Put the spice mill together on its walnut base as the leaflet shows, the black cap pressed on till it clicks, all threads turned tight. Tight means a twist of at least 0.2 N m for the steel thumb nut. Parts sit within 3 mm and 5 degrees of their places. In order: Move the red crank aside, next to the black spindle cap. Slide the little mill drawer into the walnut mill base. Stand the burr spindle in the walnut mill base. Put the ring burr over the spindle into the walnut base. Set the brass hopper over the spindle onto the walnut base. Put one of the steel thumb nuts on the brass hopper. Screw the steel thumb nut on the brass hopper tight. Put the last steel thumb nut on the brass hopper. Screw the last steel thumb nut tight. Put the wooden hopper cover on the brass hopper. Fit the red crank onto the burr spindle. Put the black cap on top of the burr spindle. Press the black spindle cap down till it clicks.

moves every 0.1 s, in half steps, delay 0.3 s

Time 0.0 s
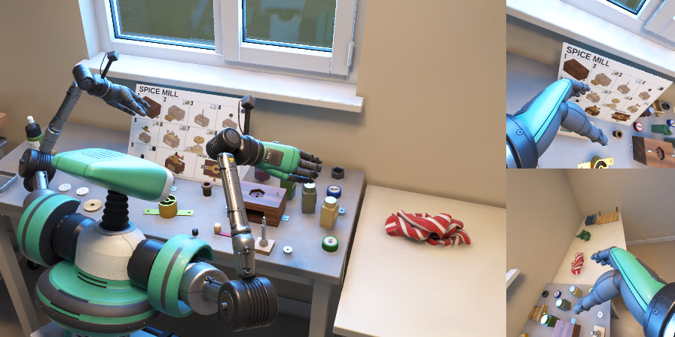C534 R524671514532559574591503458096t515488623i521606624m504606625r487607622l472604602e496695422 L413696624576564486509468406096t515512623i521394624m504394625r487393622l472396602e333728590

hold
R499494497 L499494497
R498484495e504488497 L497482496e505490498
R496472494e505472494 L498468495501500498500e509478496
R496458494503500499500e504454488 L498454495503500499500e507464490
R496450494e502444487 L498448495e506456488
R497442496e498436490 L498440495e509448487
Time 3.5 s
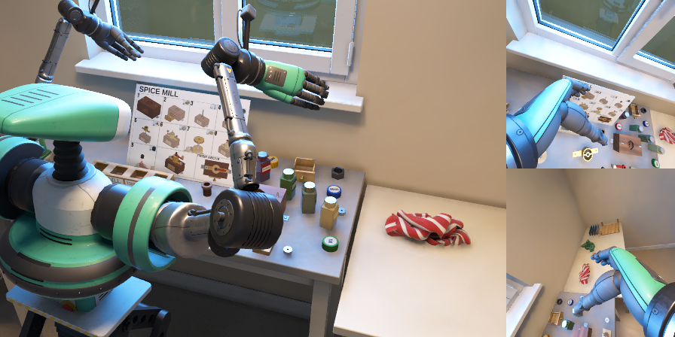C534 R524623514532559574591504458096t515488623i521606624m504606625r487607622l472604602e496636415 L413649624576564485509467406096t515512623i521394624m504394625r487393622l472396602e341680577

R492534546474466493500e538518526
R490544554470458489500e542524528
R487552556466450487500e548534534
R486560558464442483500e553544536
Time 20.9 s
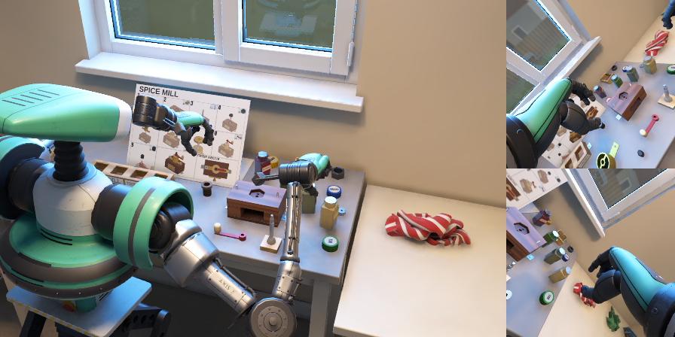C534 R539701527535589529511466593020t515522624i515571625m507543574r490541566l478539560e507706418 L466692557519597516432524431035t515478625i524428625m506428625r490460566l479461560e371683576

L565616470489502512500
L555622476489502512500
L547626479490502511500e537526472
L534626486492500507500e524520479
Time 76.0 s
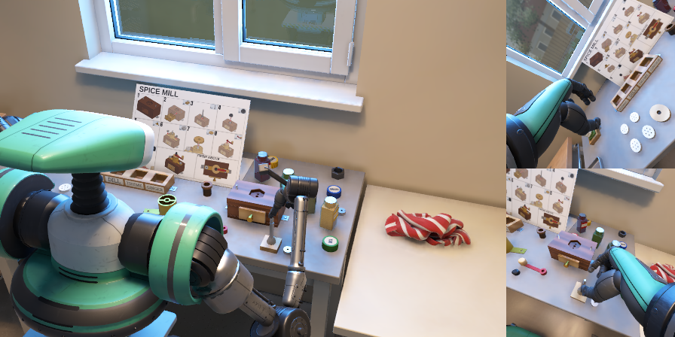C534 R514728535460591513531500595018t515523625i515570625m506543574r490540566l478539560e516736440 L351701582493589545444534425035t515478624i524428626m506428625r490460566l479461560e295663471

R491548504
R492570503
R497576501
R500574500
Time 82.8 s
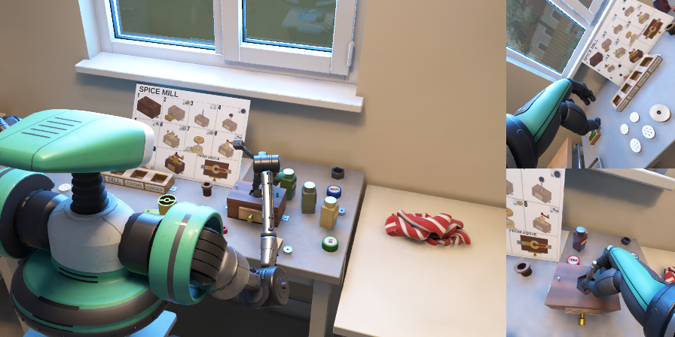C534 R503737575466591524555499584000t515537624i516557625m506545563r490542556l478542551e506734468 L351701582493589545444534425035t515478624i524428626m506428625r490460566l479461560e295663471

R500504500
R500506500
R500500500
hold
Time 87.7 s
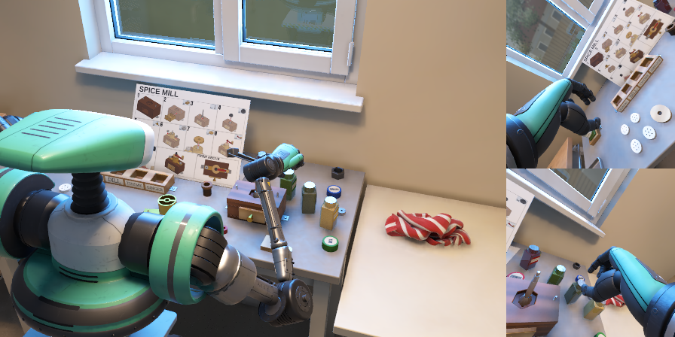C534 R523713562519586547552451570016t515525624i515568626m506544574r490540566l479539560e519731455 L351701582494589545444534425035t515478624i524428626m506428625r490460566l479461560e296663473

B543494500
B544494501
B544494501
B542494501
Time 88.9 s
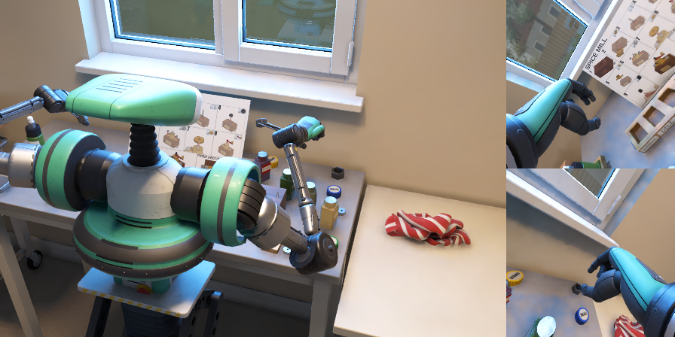C534 R543714603519587546552451570016t515525624i515568626m506544574r490540566l479539560e538731495 L371701623493589545444534424035t515478624i524428626m506428625r490460566l479461560e315663511

hold
hold
hold
hold
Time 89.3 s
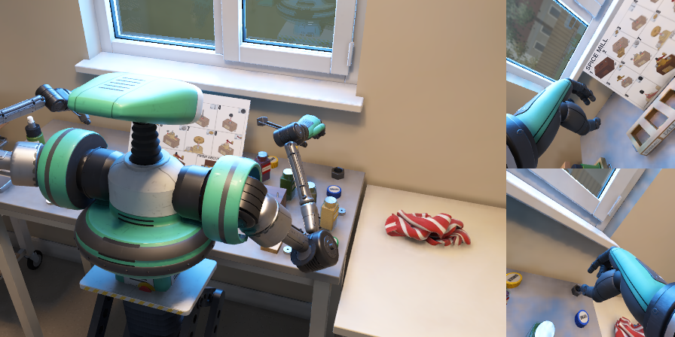C534 R543713604519586547552451570016t515525624i515568626m506544574r490540566l479539560e539731496 L371701623493589545444534424035t515478624i524428626m506428625r490460566l479461560e316663512

hold
R503498499
R514502507498500504500t500495500i500506500
R528510519496500507500t500489500i500511500
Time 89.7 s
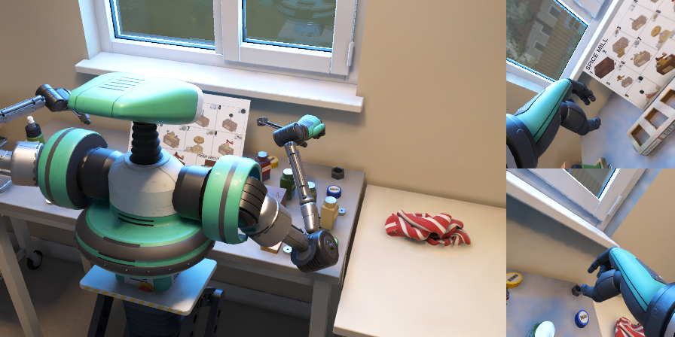C534 R543713604519587546552451570016t515525624i515568626m506544574r490540566l479539560e539731496 L371701623493589545444534424035t515478624i524428626m506428625r490460566l479461560e316663512

R547532531494498512500t500486500i500514500
R560554540494498517500
R571568546490496524500
R575576547487496529500
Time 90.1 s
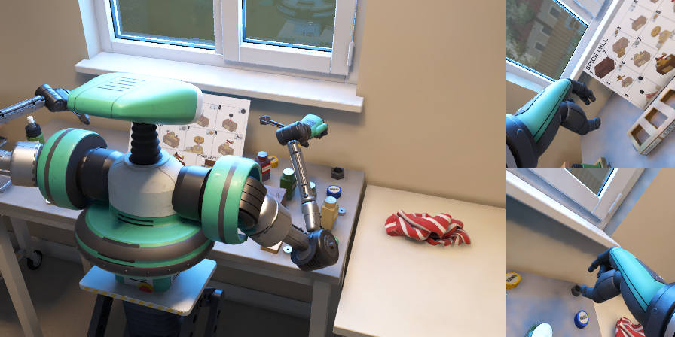C534 R545714605517587546552452571020t515523624i515571626m506544574r490540566l479539560e539731497 L371701623493589545444534424035t515478624i524428626m506428625r490460566l479461560e316663512

R575582547486494536500
R572586548484494539500
R565582545486494540500
R557574538486494536500
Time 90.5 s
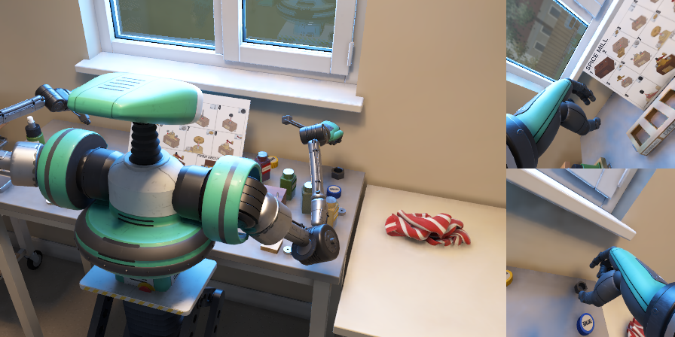C534 R557725613505591540557464574037t515511624i515583626m506544574r490540566l479539560e540728501 L371701623493589545444534424035t515478624i524428626m506428625r490460566l479461560e316663512

R544562529490494529500
R530548520494496521500
R515532510496498512500
R507516504
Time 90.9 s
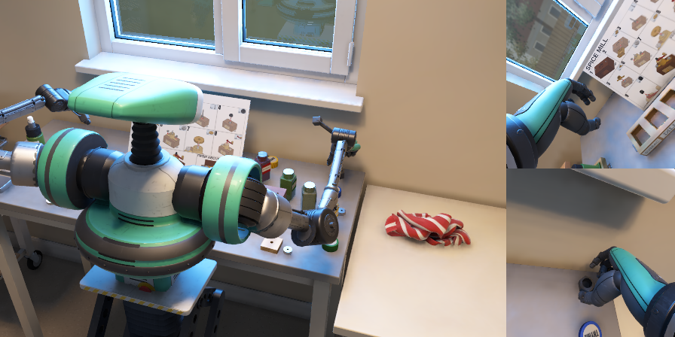C534 R571743622476593529560491579038t515511624i515583626m506544574r490540566l479539560e540722512 L371701623493589545444534424035t515478624i524428626m506428625r490460566l479461560e316663512

R502504501500500500500
hold
hold
hold
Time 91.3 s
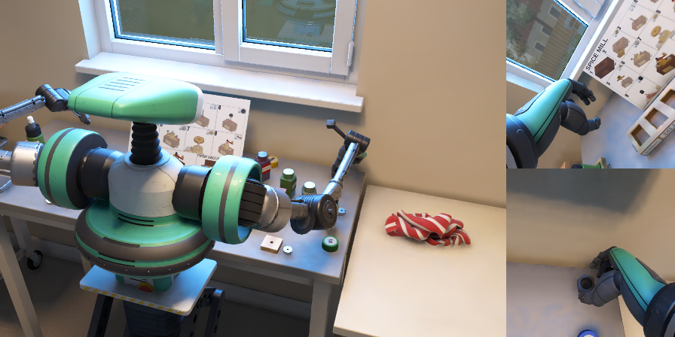C534 R576751625466591525559500581038t515511624i515583626m506544574r490540566l479539560e540717518 L371701623493589545444534424035t515478624i524428626m506428625r490460566l479461560e316663512

R498514499500502500500
R499528497
R499536497500502500500
R501534498
R500524500
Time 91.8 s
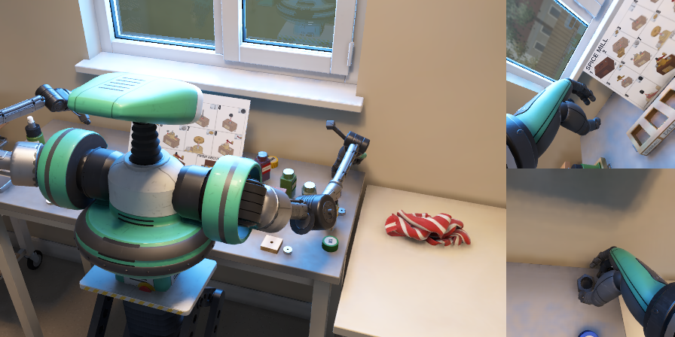C534 R575752625466591525560500580038t515511624i515583626m506544574r490540566l479539560e540717518 L371701623493589545444534424035t515478624i524428626m506428625r490460566l479461560e316663512

R500510500
R500502500
hold
hold
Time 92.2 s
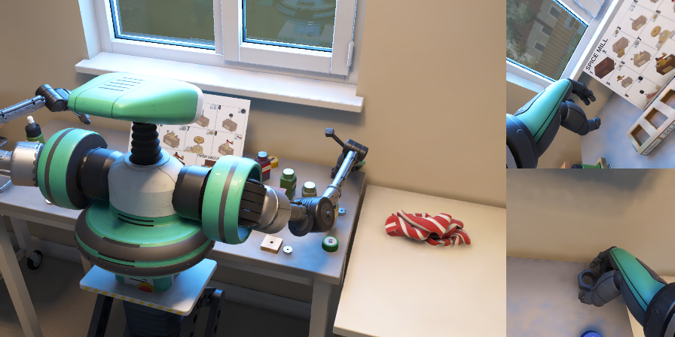C534 R575758624466591526560500580038t515511624i515583626m506544574r490540566l479539560e538719518 L371701623493589545444534424035t515478624i524428626m506428625r490460566l479461560e316663512

hold
Rt500506500i500496500
hold
Rt500506500i500496500
Rt500504500i500495500
Rt500503500i500495500
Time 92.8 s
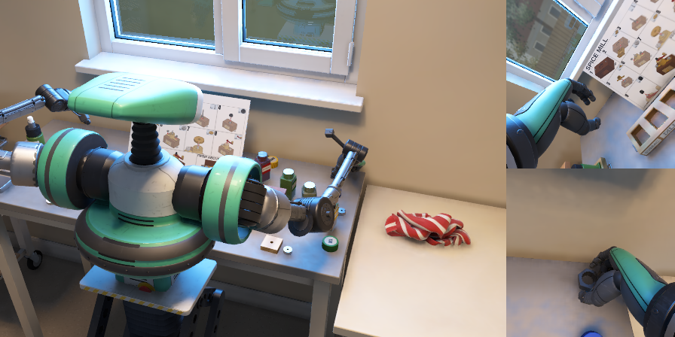C534 R575758624466591526560500580037t515512624i515582626m506544574r490540566l479539560e538719518 L371701623493589545444534424035t515478624i524428626m506428625r490460566l479461560e316663512

Rt500503500i500494500
Rt500504500i500494500
Rt500504500i500497500
Ri500494499
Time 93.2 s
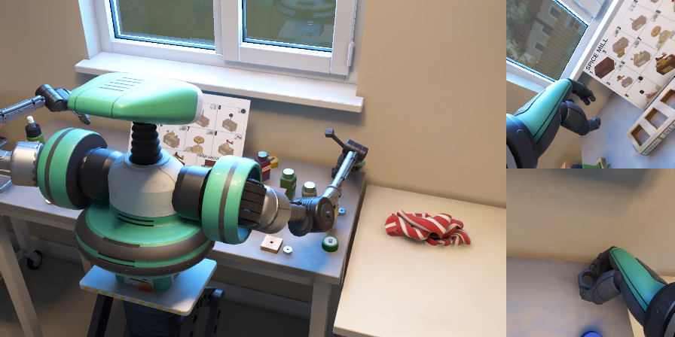C534 R575758624466591526560500580027t515518624i515576626m506544574r490540566l479539560e538719518 L371701623493589545444534424035t515478624i524428626m506428625r490460566l479461560e316663512

Rt501511498i501486497m500500498r500500498l500500498
Rt501519495i502479494m500500497r500500497l501500497
Rt502522495i503478494m500500497
Rt501523494i503477494m500500497r500500497l501501497
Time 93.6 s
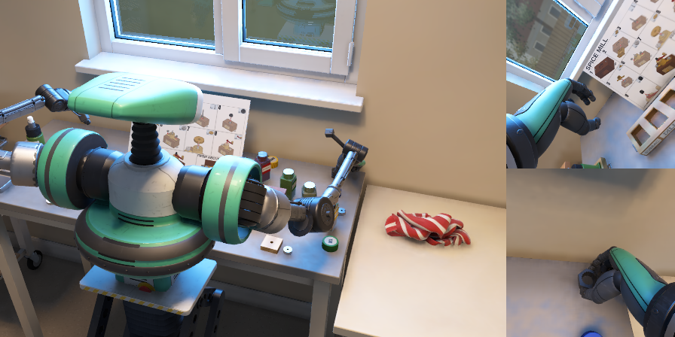C534 R575758624466591526560500580024t515519625i515573626m506544574r490540566l479539560e538719518 L371701623493589545444534424035t515478624i524428626m506428625r490460566l479461560e316663512

Rm500500497r500500497
Rm500500497l500500498
Rm500500497r500500497l500500498
hold
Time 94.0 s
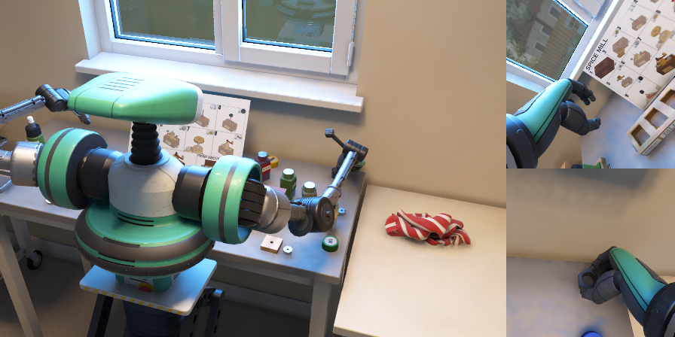C534 R575759624466591525560500580023t515520624i515572625m506544570r490540562l479540556e538719518 L371701623493589545444534424035t515478624i524428626m506428625r490460566l479461560e316663512

R498496499m500500497r500501497l500501498
R492476498500498500500
R479452496500496500500
R455428495501488498500m500501498r499501499l500501499
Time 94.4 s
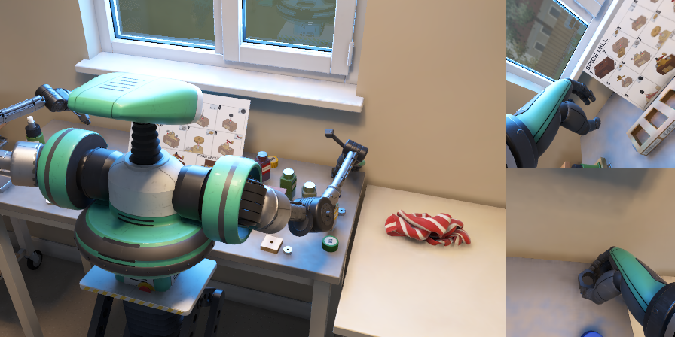C534 R575758624466591526560500580022t515520624i514572625m507544566r490540559l479540553e538719518 L371701623493589545444534424035t515478624i524428626m506428625r490460566l479461560e316663512

R428416492500482500500
R405410492500476500500
R396412492500474500500r500501499l500501499
R390416491499472502500
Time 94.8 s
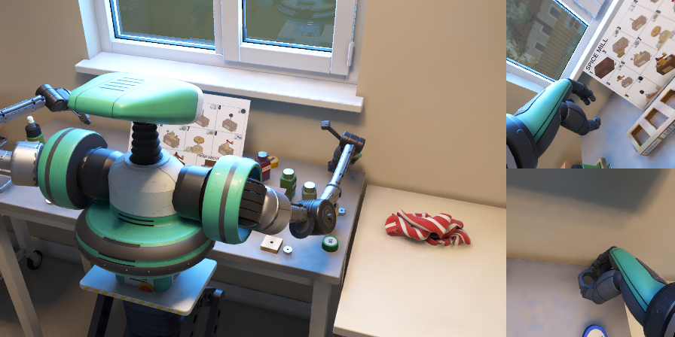C534 R569749624465591524556499583023t514521624i514572625m507544564r490542557l478541552e539720516 L371701623493589545444534424035t515478624i524428626m506428625r490460566l479461560e316663512

R387420492499472502500
R390426491499472502500
R396438492500474500500
R413456494500478500500
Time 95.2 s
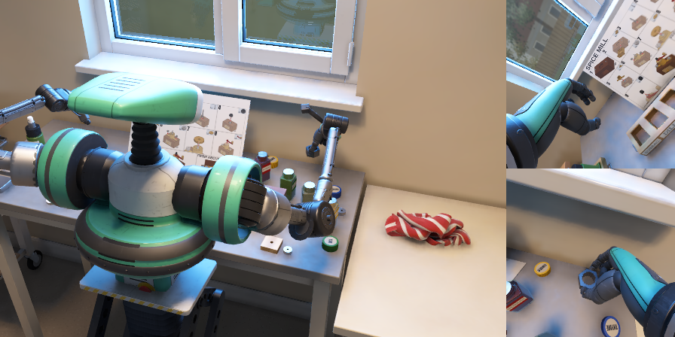C534 R551734622462591518543500590023t514521624i514572625m507545563r490542556l478542551e539721516 L371701623493589545444534424035t515478624i524428626m506428625r490460566l479461560e316663512

R433474495499482502500
R461492498499490502500
R485500499
R496502500500498500500
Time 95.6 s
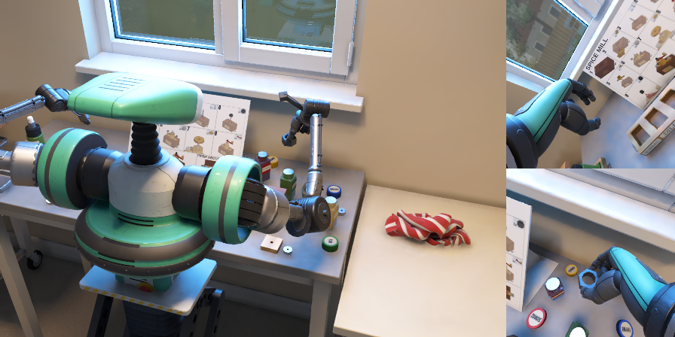C534 R529721620460591511525500597023t514521624i514572625m507545563r490543556l478542551e536720519 L371701623493589545444534424035t515478624i524428626m506428625r490460566l479461560e316663512

hold
hold
hold
B499498500
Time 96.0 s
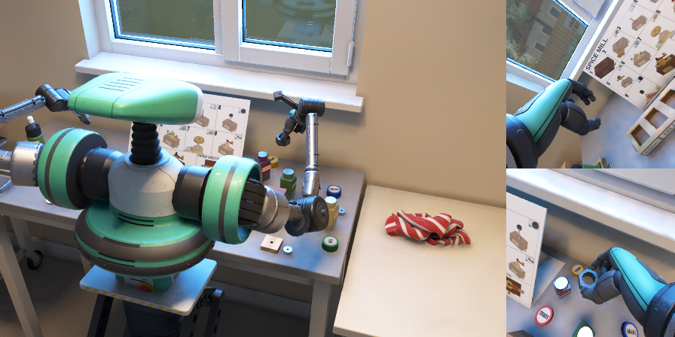C534 R525721620459591509522500597023t514521624i514572625m507545563r490543556l478542551e535720520 L371701623493589545444534424035t515478624i524428626m506428625r490460566l479461560e316663512

B494493500
B487484500
B480475500
B475468499
R507496490 B471463499
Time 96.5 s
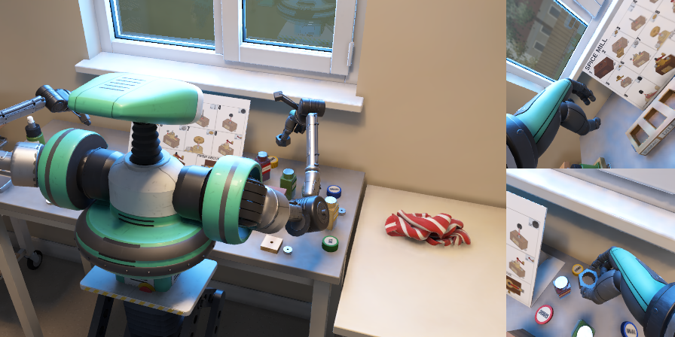C534 R526721619459591509522501598023t514521624i514572625m507545563r490543556l478542551e536720519 L372702622493589545444534424035t515478624i524428626m506428625r490460566l479461560e317663511

B468460499
B467458500
B467459499
B469461499
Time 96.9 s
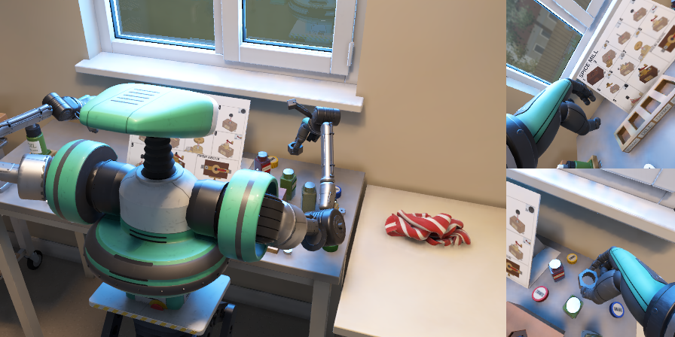C534 R536721604459591509522500598023t514521624i514572625m507545563r490543556l478542551e544720506 L382701608493589545444534424035t515478624i524428626m506428625r490460566l479461560e325663499

B473466499
B478472500
B484480500
B491488500
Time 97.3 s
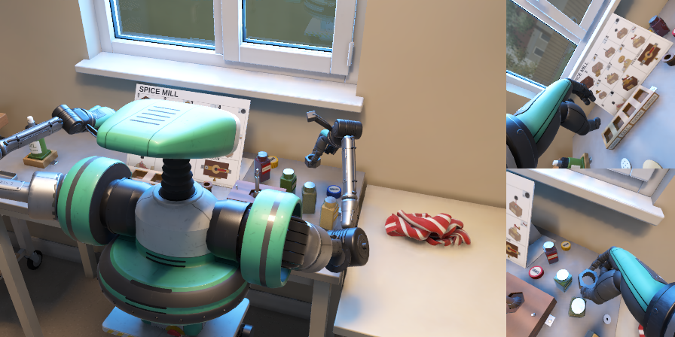C534 R547721588459591509522500597023t514521624i514572625m507545563r490543556l478542551e556720488 L392701592493589545444534424035t515478624i524428626m506428625r490460566l479461560e337663481

hold
hold
hold
hold
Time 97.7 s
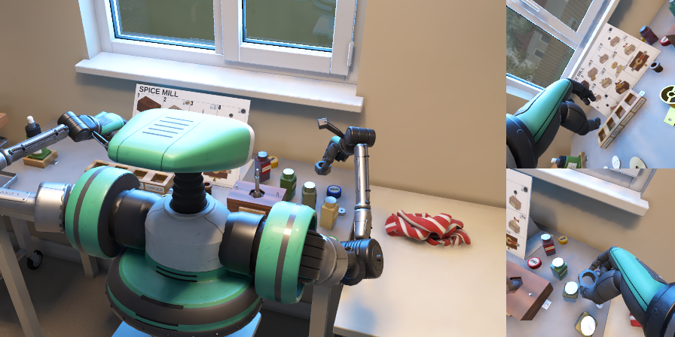C534 R553721578459591510522500597023t514521624i514572625m507545563r490543556l478542551e562720479 L399700582493589545444534425035t515478624i524428626m506428625r490460566l479461560e343663472

hold
hold
hold
hold
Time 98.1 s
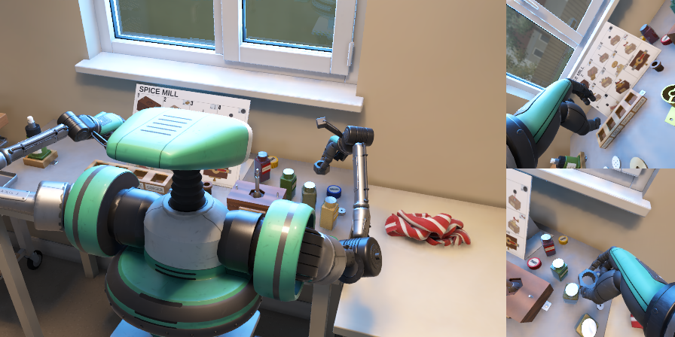C534 R553721579459591509522500597023t514521624i514572625m507545563r490543556l478542551e562720479 L398701583493589545444534424035t515478624i524428626m506428625r490460566l479461560e343663472

hold
hold
R481480497500496500500
R457462496500490500500
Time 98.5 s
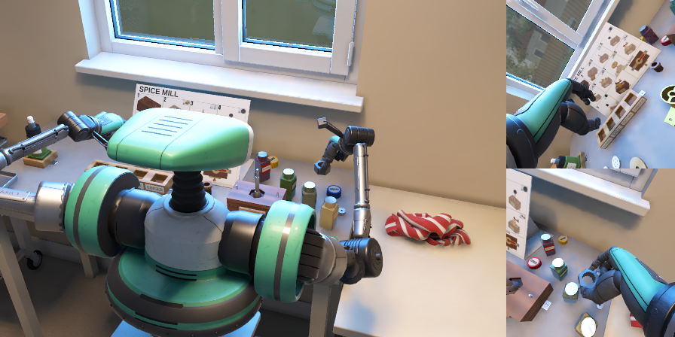C534 R553721579459591509522500597023t514521624i514572625m507545563r490543556l478542551e562720479 L399701583493589545444534424035t515478624i524428626m506428625r490460566l479461560e343663472

R420454495500480500500
R391462493500472500500
R371468492500468500500
R368476490500466500500
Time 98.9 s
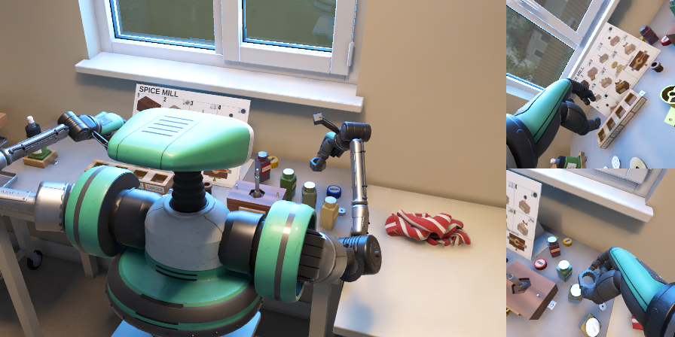C534 R548716578459591507518500598023t514521624i514572625m507545563r490543556l478542551e562719480 L399701583493589545444534424035t515478624i524428626m506428625r490460566l479461560e343663472

R372486491500468500500
R381494491500470500500
R404506494500476500500e483494516
R430514496500482500500e497494505
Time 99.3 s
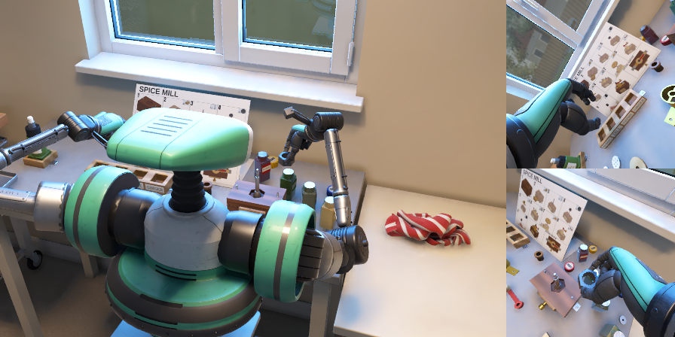C534 R525711577458591499499500600023t514521624i514572625m507545563r490543556l478542551e556718487 L399701583493589545444534424035t515478624i524428626m506428625r490460566l479461560e343663472

R465514498
R487508498501496503500
hold
hold
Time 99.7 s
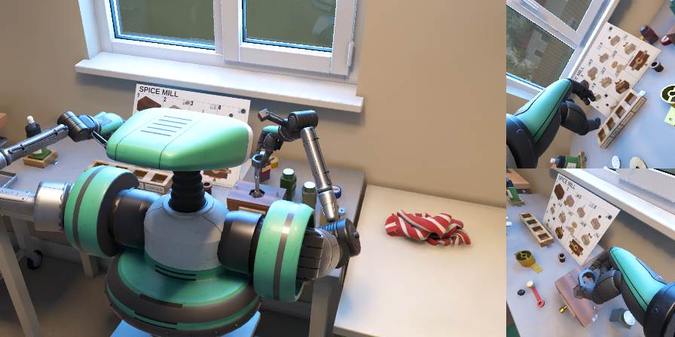C534 R504713575459591491480500598023t514521624i514572625m507545563r490543556l478542551e551717490 L399701583493589545444534424035t515478624i524428626m506428625r490460566l479461560e343663472

hold
R500500500
R500502500
R498518499501502498500
R498534499503504499500
